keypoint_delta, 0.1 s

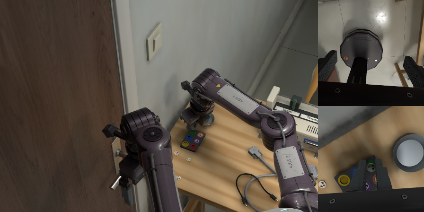R 66 1400 1227, -17 96 21, 78 0 62, 14. L -72 1053 742, 0 100 0, 61 0 79, 110. Camera 1439, -3 73 69, 100 4 0

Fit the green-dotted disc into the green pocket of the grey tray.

R500506499503500503496500497 L500500500500500500500500500
